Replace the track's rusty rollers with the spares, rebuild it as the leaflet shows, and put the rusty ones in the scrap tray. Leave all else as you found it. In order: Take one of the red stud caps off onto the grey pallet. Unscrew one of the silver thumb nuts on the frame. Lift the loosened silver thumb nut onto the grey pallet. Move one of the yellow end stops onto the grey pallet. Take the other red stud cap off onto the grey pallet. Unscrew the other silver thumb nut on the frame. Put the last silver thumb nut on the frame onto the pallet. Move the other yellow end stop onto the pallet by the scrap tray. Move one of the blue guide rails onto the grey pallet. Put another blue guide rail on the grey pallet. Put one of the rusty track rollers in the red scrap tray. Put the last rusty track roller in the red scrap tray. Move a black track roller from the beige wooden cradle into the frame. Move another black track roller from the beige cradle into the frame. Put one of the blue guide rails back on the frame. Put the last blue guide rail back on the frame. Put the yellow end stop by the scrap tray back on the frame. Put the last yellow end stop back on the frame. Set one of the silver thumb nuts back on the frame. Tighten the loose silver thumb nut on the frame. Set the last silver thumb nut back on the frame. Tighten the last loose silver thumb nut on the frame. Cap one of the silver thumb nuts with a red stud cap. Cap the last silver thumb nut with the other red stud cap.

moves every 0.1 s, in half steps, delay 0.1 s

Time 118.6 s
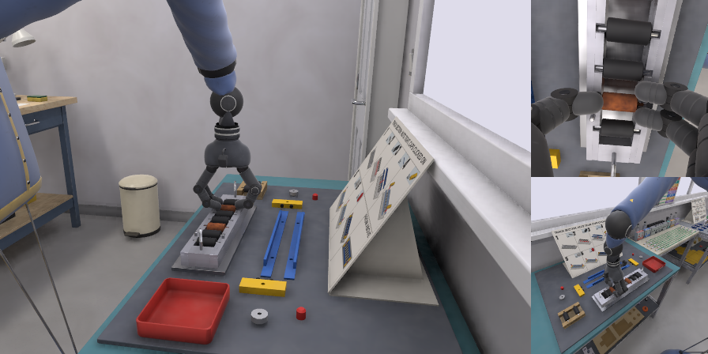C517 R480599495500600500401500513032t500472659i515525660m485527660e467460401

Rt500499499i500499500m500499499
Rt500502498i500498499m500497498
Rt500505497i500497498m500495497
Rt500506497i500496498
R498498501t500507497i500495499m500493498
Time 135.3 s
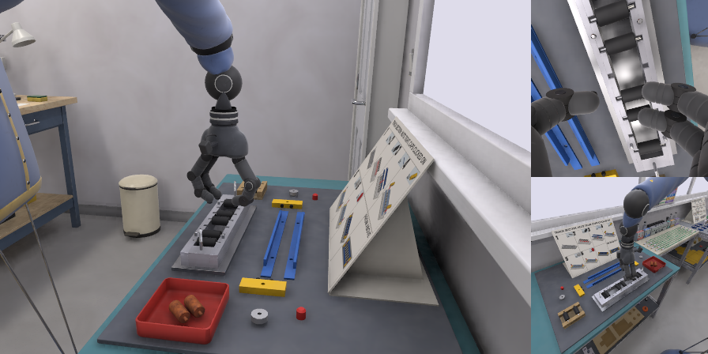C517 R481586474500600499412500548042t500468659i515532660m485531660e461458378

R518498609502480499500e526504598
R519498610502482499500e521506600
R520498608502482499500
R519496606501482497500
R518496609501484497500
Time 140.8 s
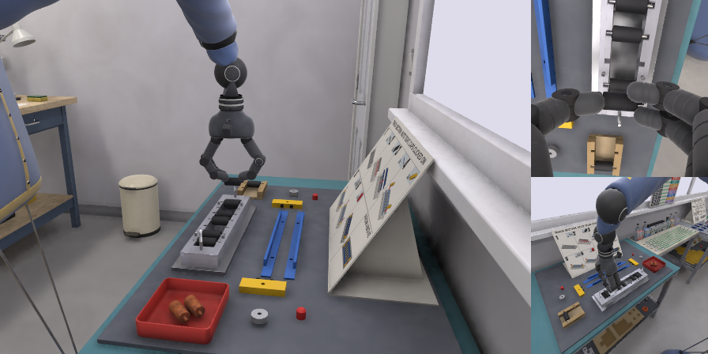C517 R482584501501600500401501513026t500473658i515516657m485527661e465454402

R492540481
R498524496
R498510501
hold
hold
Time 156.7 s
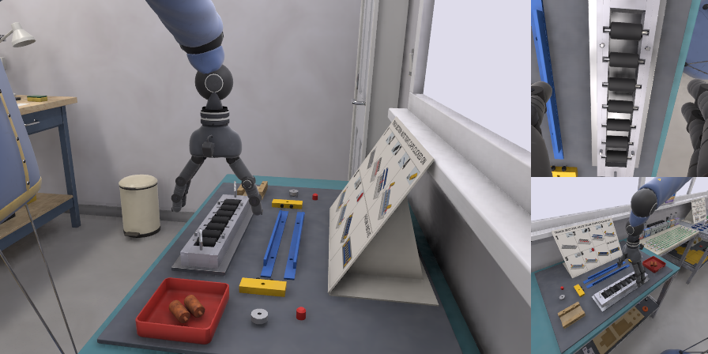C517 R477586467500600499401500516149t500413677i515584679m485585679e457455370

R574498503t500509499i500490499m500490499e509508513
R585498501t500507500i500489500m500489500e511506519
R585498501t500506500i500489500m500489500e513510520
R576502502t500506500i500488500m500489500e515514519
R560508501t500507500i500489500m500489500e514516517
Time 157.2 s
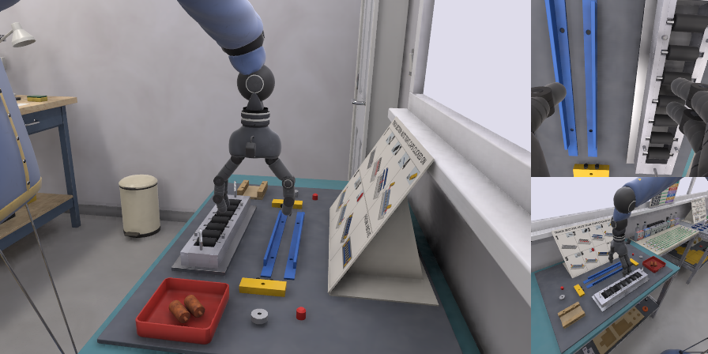C517 R499586467499600499401499516118t500427677i515567678m485568678e459457375

R539512501t500507500i500489500m500489500
R519512501t500508500i500488500m500489500
R505508502t500509500i500488500m500489500
Rt500509500i500488500m500489500
Rt500509500i500488500m500488500
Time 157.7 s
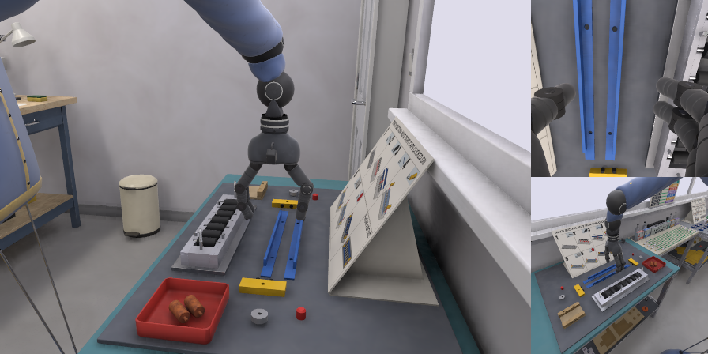C517 R507589467500600499401500516089t500439677i515550678m485551678e462460378

Rt500509500i500488500m500488500
Rt500509500i500488500m500488500
Rt500511500i500488500m500488500
R498498501t500512500i500487500m500487500
R499500503t500512500i500487500m500487500
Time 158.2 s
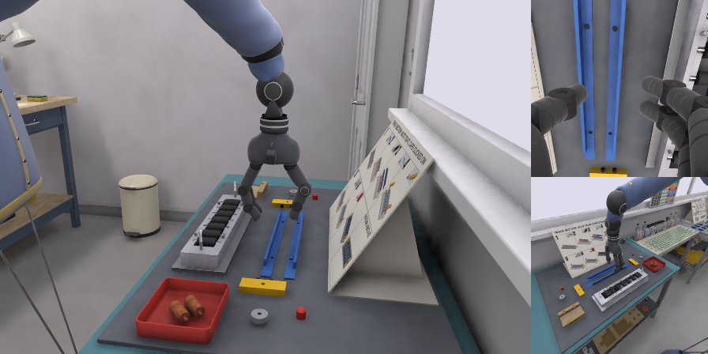C517 R507589467500600499401500516058t500453677i515532678m485534678e462460378

Rt500512500i500488500m500487500
Rt500512500i500494500m500494500
Rt500513500i500496500m500494500
Rt500513500
Rt500501499i500497499m500497499
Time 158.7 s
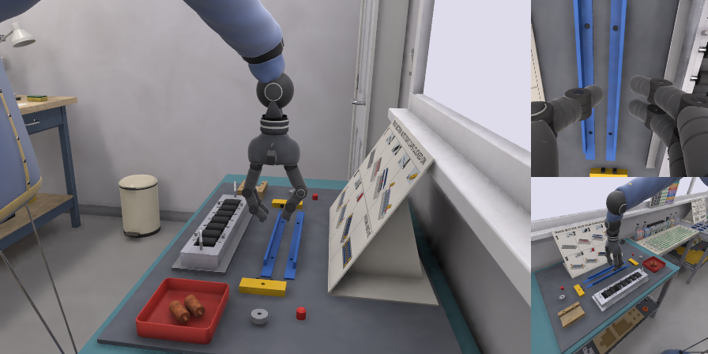C517 R507589467500600499401500516026t500472677i515520678m485520679e462460378

Rt500502500i500499500
Rt500502499i500498499m500498499
Rt500509499i500496499m500496499
Rt500512497i500493498m500493498
Rt500502501i500501501m500501501
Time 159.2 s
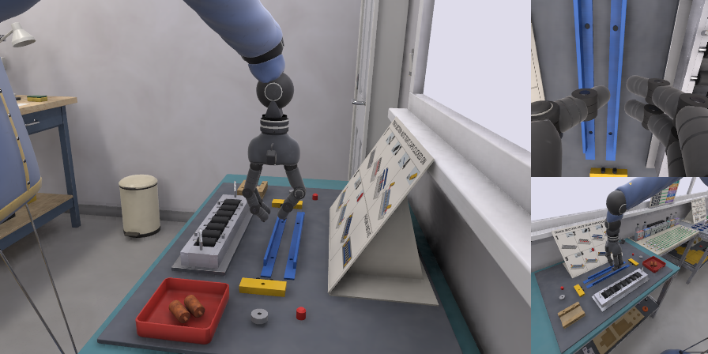C517 R507589467500600499401500516014t500480676i515516677m485516677e462460378

Rt500498501
Ri500505501
R500510509
R504528516
R503546514m500501500
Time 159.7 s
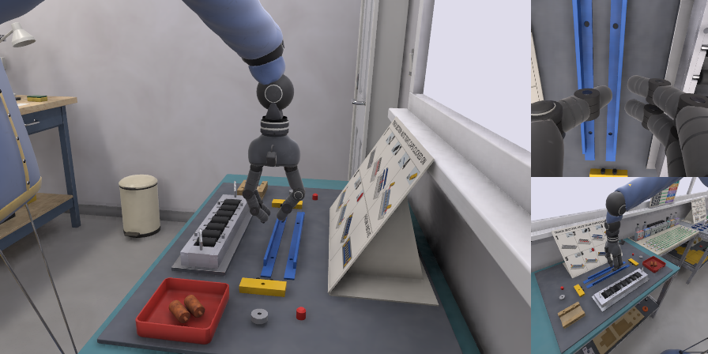C517 R507591469500600499401500516016t500480676i515518678m485518678e463461379

R501554506
R496546502e513530507
R496528502
R496510502
hold
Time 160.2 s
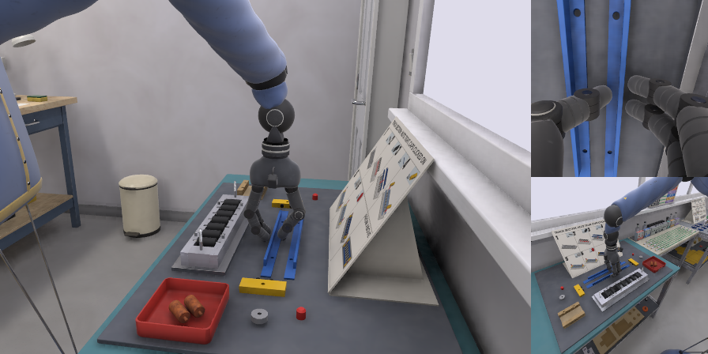C517 R508603470500600499401500516017t500480676i515519678m485518678e466468382

hold
Rt500505500i500495500m500494500
hold
Ri500495500m500494500
Rt500505500i500495500m500494500
Rt500504500i500495500m500499499
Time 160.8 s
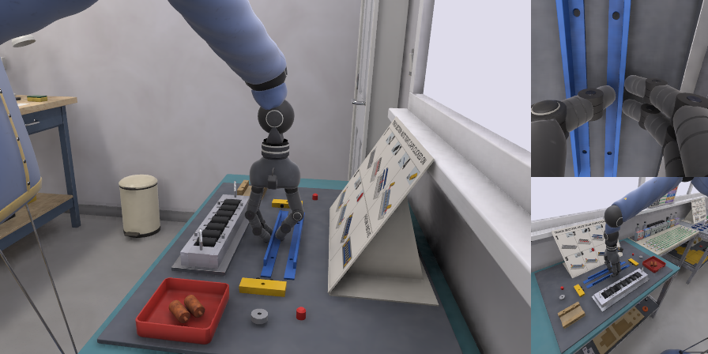C517 R508603470500600499401500516008t500484676i515514678m485514679e466468382

Rt500504500i500495500
Rt500502499i500498499m500496498
Rt500508496i500494497m500491497
R499496503t500513494i500489495m500487496
R499476503t500515493i500488495m500487495
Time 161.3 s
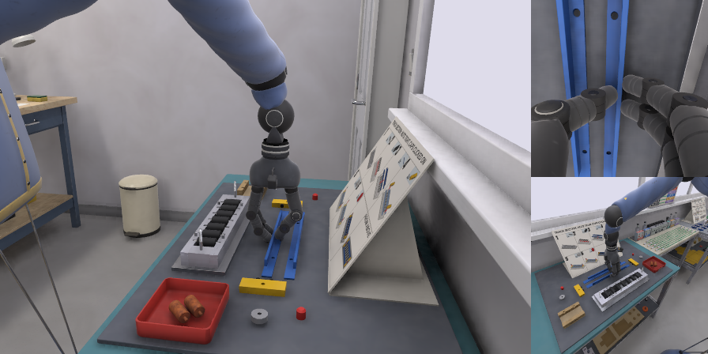C517 R508603470500600499401500516003t500487677i515512678m485511678e466468382

R496452502
R490426503
R482410505e477450492
R465408508e473446492
R445416512e474452489
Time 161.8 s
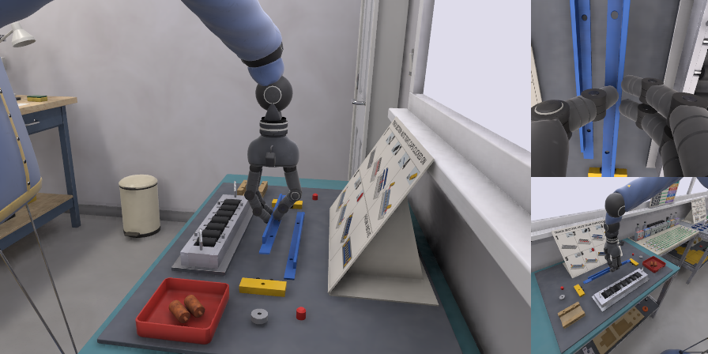C517 R506589470501600500401501516001t500487676i515511678m485510678e462460380

R425436513e477464487
R411460517e483476489
R404482520e490488494
R402498521e496496497
R406518520e505510502
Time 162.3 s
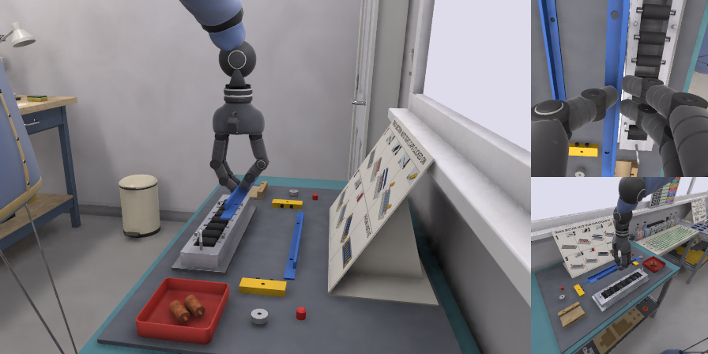C517 R486574473501600499401501516001t500487676i515511678m485510678e456450376

R416538516e515522507
R440552512e522532511
R466554509
R484542504
R492526502
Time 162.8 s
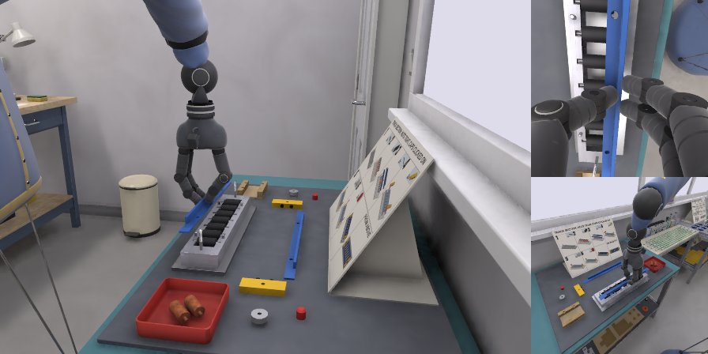C517 R467585477501600499401501516001t500487676i515511678m485510678e460454379

R495510503
hold
R498498501
hold
hold
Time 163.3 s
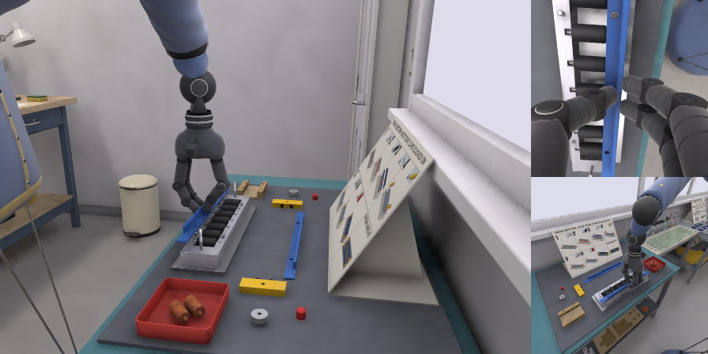C517 R467589477500600499401501516001t500487676i515511678m485510678e461457379

hold
R497502504500498500500
R497506504
R496508502499498498500
R496506502
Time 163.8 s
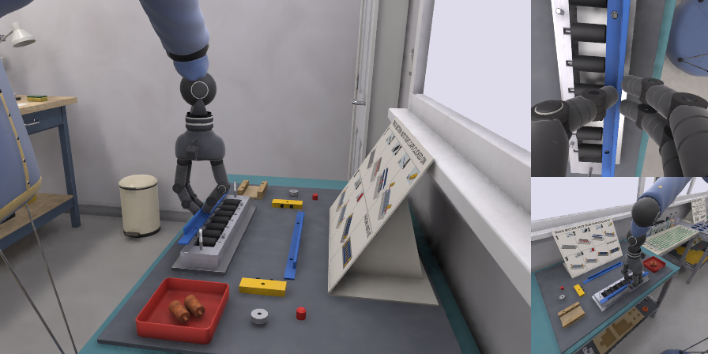C517 R467590477500600499401500515001t500487676i515511678m485510678e461458380

R496506502500500500500
R496506502t500515493i500489495m500489496
R498508501
R498508501
hold
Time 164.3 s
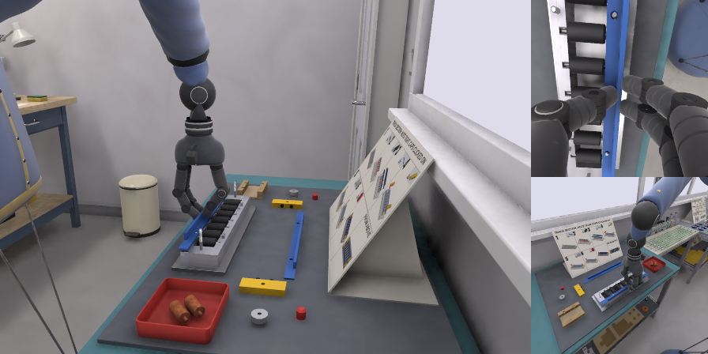C517 R466593477500600499401501515001t500487676i515511678m485510678e462460380

hold
hold
Rt500507497i500494498m500494498
Rt500499500i500499500m500499500
Rt500498500i500502500m500501500
Rt500498500i500503500m500503500
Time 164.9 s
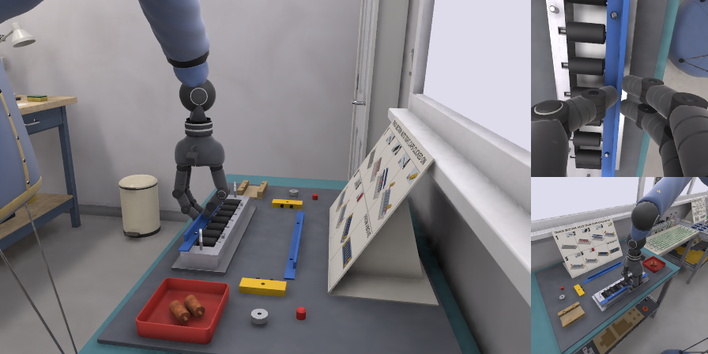C517 R466593477501600500401501515002t500487676i515511678m485511678e463460380

R501500502t500497500i500504500m500504500
Rt500497500i500504500m500504500
Rt500496500
R496498502t500497500i500502500m500503500
Rt500499500
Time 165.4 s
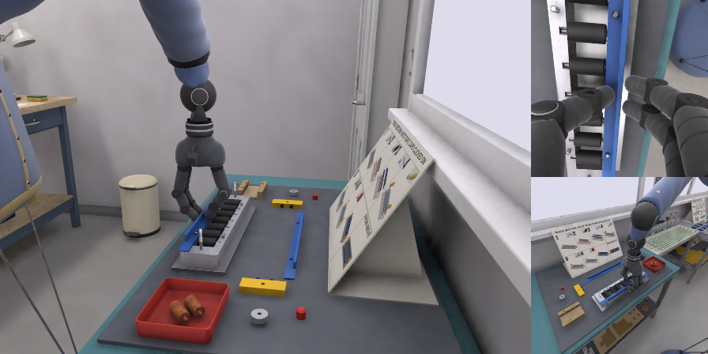C517 R467593477501600499401501515011t500482676i515516678m485515678e463460380

R496498502i500501500
Rm500501500
hold
hold
R498478501
R501460502e485476493
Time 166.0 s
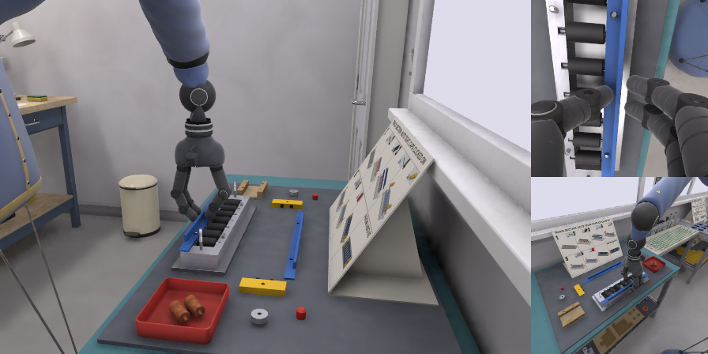C517 R466593477501600499401501515014t500481676i515517678m485517678e463460380

R519460497e484476488
R543470490e490488485
R572482486e496500484
R592494481e500510488
R600498479e503512494
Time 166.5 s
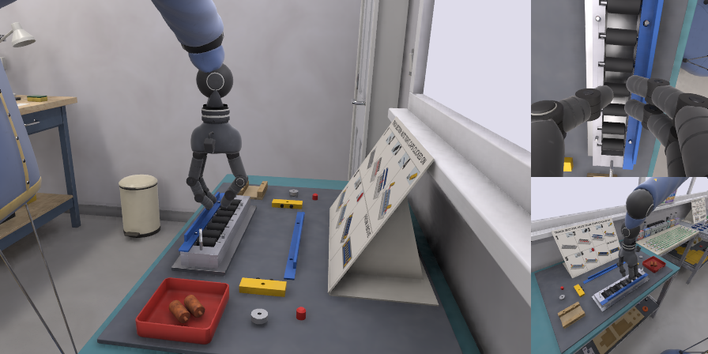C517 R479585474500600500401500515014t500481676i515517678m485517678e459455377

R598496479e504510500
R598496479499502498500e508514502
R598500479e509514509
R598508479e513516516
R592516481e517522518
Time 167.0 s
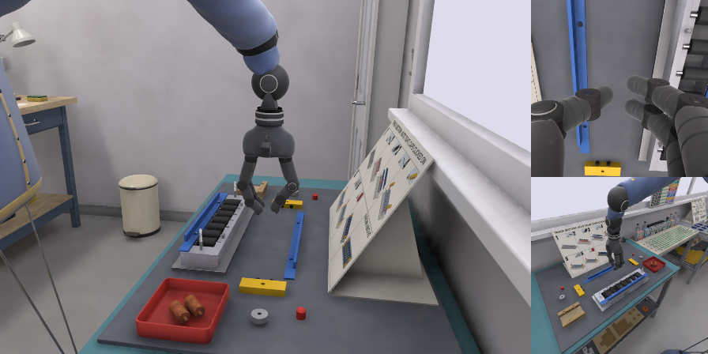C517 R507586468499600499401499516014t500481676i515517678m485517678e461458378

R572530486e519530517
R547540490e518534513
R525534496
R507524501
R497510504
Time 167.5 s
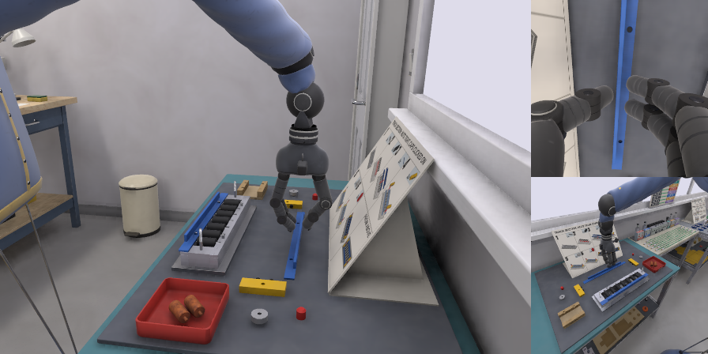C517 R522595465499600499401500516014t500481676i515517678m485517678e465464382

hold
hold
hold
R502502520
R504510537
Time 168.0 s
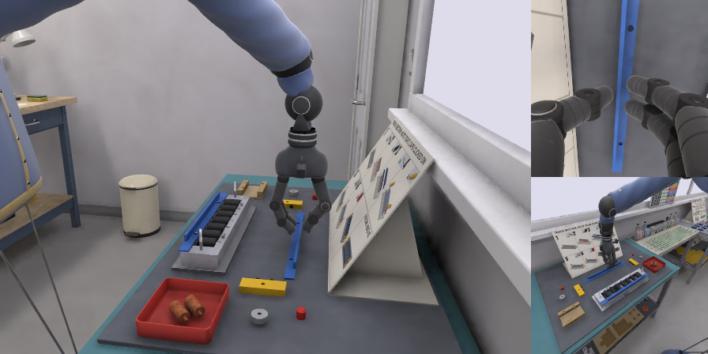C517 R522596465500600499401501516014t500481676i515517678m485517678e465465382

R503522530
R500532513
R499528503
R498516501
hold
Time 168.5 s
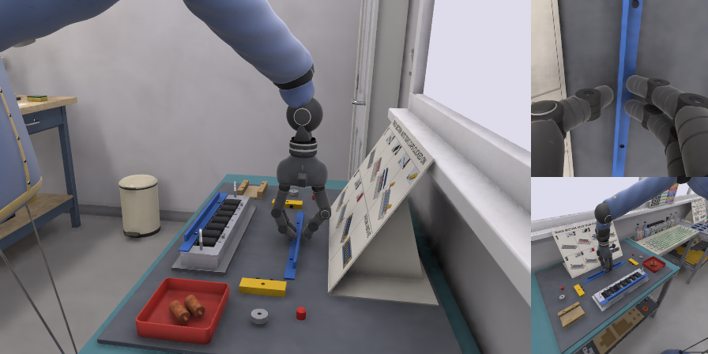C517 R523603470500600499401500516014t500481676i515517678m485517678e468470387

R496500502
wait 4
R499496503
hold
hold
hold
Rt500504501i500495500m500495500
hold
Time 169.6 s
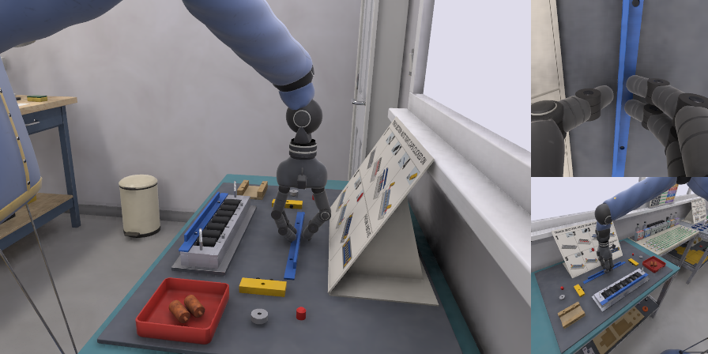C517 R523603470500600499401501516014t500481676i515517678m485517678e469471387

Rt500504500i500495500m500494500
Rt500506500i500495500m500494500
Rt500506500i500494500m500494500
Rt500503499i500498499m500497499
Rt500507495i500493496m500493496
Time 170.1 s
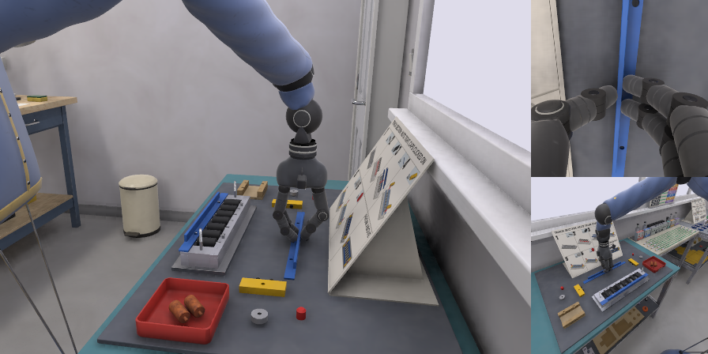C517 R523603470500600499401501516003t500487678i515512679m485512679e469471387

Rt500513493i500489494m500489494
R498494501t500515492i500488494m500488494
R496478502i500489495e496488500
R492458502e492478498
R470444507e485468490
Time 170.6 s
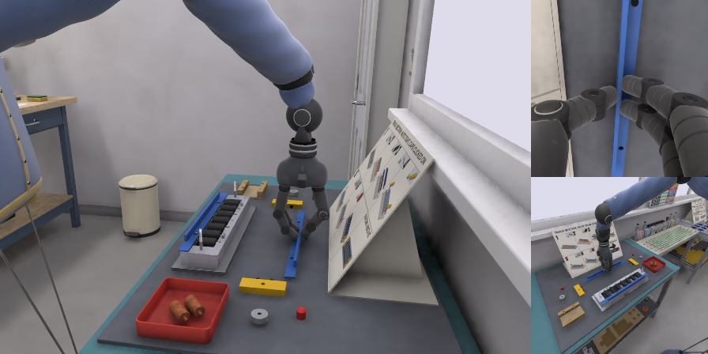C517 R523602470500600499401501516001t500487676i515510677m485510678e468469387

R447438511500502500500t500514494
R424454514
R414470517
R408486519e492492486
R410494519e493490492
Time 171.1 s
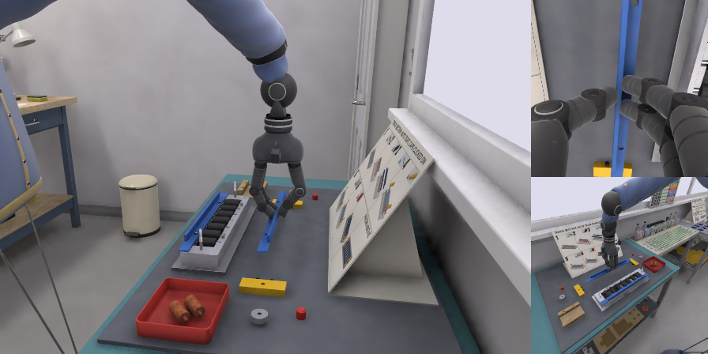C517 R507589473501600499401501517001t500487676i515510677m485510678e464461382

R420498516
R436498512
R455498509
R472498506
R486498503
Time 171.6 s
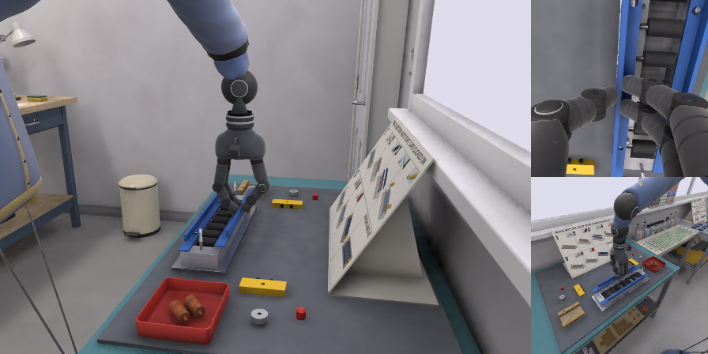C517 R488589476501600499401501517001t500487676i515510677m485510678e462459380

hold
hold
hold
R496500502
R495504503500498500500
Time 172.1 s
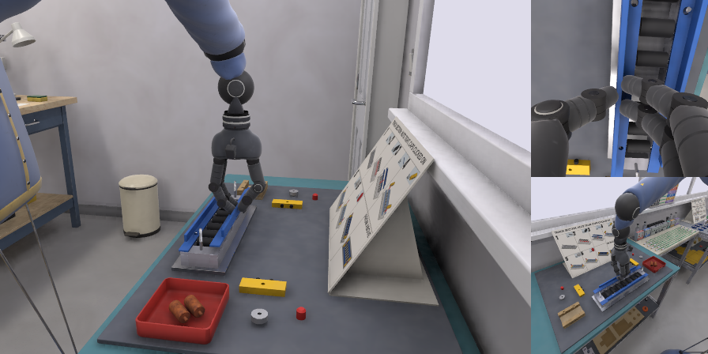C517 R487589476500600499401501517001t500487676i515510677m485510678e462459380

R496506502
R498506501
R499506503
R499506503
R498508501
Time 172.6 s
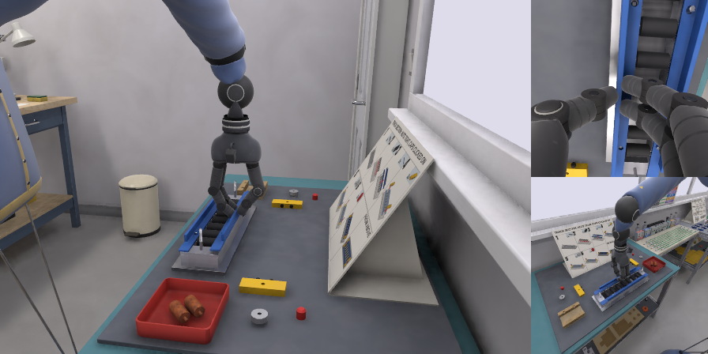C517 R487591476500600499401500516001t500487676i515510677m485510678e463461381

R496508502
hold
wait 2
Rt500507497i500495498m500494498
Rt500501500i500499500m500499500
Rt500498500i500501500m500501500
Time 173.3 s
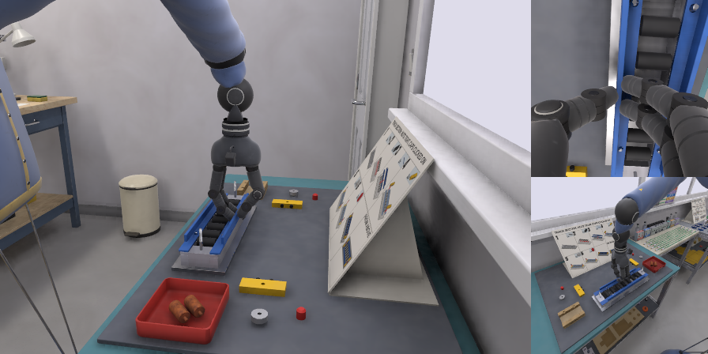C517 R486593476500600500401501516001t500487676i515511678m485510678e464462381

Rt500497500i500503500m500503500
Rt500497499i500504499m500504499
Rt500497500
Rt500498500
R498490501t500493500i500508500m500508500
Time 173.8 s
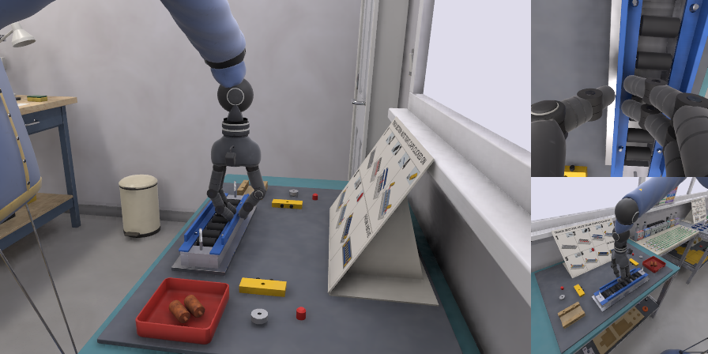C517 R486593476500600500401500516009t500483676i515514677m485514678e464462381

R498472501t500485501i500516501m500516501e492482498
R501462490500506500500t500484501i500517501m500517501
R507464467500522500500t500489500
R512476439500540500500m500506500
R522486415500558500500e475512425
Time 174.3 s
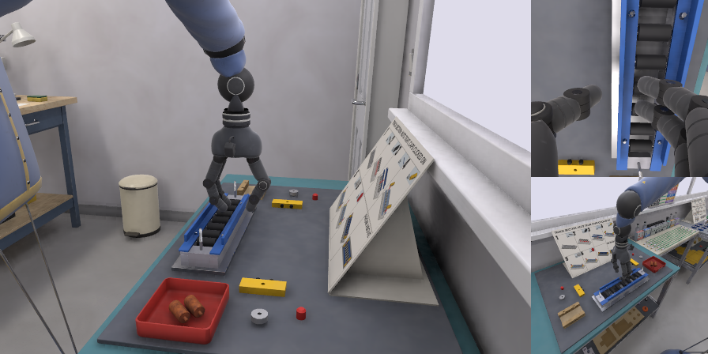C517 R487587473500600500403501523042t500467677i515531678m485531678e461458376

R526494402500572500500t500499500e471518418
R525496400498582501500e470524416
R523498401498586501500e469528419
R524498402499586498500e467528422
R523502401497584499500e467528427
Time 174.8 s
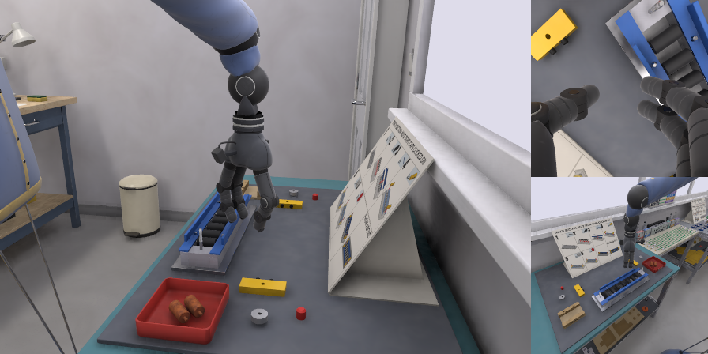C517 R494585447500600500440500580046t500465677i515533678m485533678e453463354

R524514402498580501500e470534432
R520528416497570499500e477536444
R515540439499554498500
R509540466499536498500
R503530485497522499500
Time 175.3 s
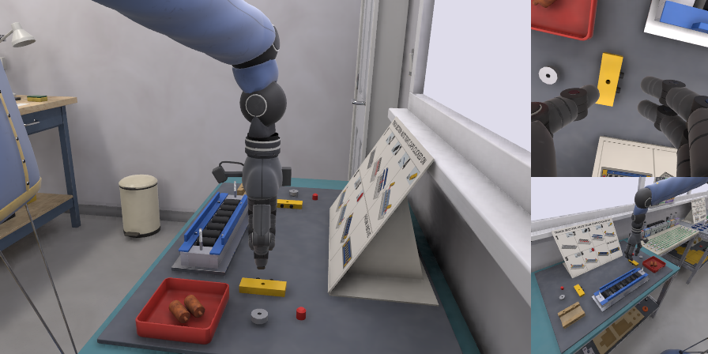C517 R501592423500600500506500600046t500465677i515533678m485533678e445472336

R499518498498510501500
hold
hold
hold
hold
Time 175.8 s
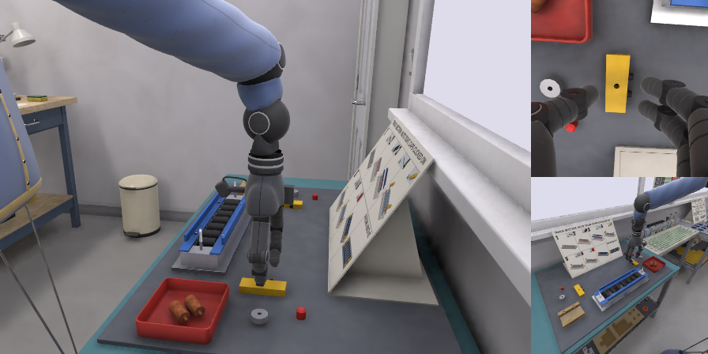C517 R502597420500600499516501599046t500465677i515533678m485533678e446475336

R498512501
R498526501
R498528501
R496522502e504512498
R496514502
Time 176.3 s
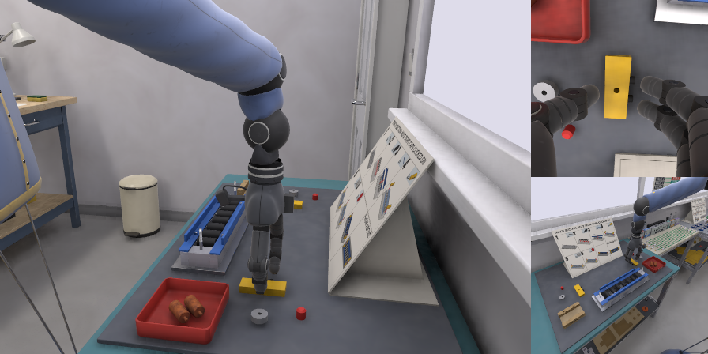C517 R502601420500600499516501599046t500465677i515533678m485533678e447478336

R498506501
R498502501
hold
hold
hold
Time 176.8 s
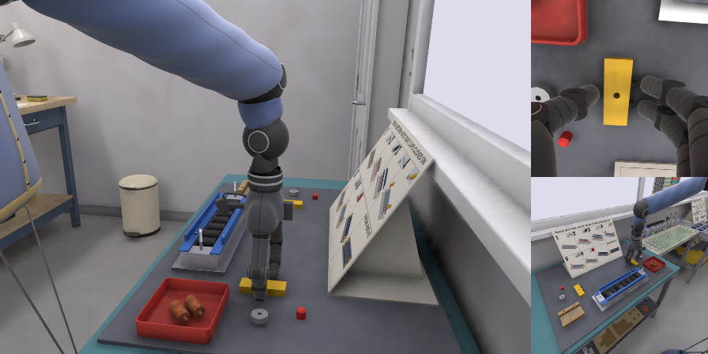C517 R502604420500600499516501599046t500465677i515533678m485533678e447479336

Rt500508500i500491500m500491500
Rt500512500i500488500m500488500
Rt500508500i500493500m500493500
Rt500502499i500499499m500498499
Rt500506497i500496498m500495498
Rt500511496i500492497m500492497
hold
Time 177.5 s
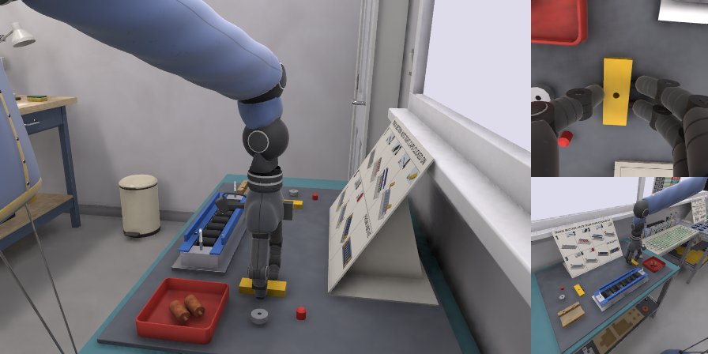C517 R502604420500600499516501599034t500471677i515527678m485527678e447479336

Rt500512496i500490497m500490497
R498492501
R496474502t500511497
R494450506
R481426515e484464495
